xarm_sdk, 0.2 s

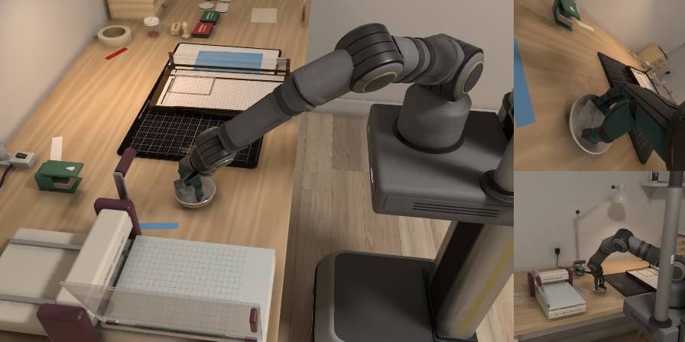R 562 123 29, 1 2 -100, 62 -78 -1, 46, tips 13 10 104, 18 69 105, 3 68 105. Camera 326 838 770, 9 -73 -68, -99 -13 0
arm.set_servo_cartesian([561.9, 122.6, 29.0, -179.6, -0.9, 38.6])
arm.set_gripper_position(481)
arm.move_thumb(12.5, 10.3, 104.3)
arm.move_index(18.1, 68.7, 105.1)
arm.move_middle(3.4, 68.3, 105.0)

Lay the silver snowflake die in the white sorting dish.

arm.set_servo_cartesian([562.0, 122.5, 34.6, -179.6, -0.9, 38.6])
arm.set_gripper_position(524)
arm.move_thumb(12.5, 7.3, 104.3)
arm.move_index(18.1, 70.7, 105.1)
arm.move_middle(3.4, 71.3, 105.0)
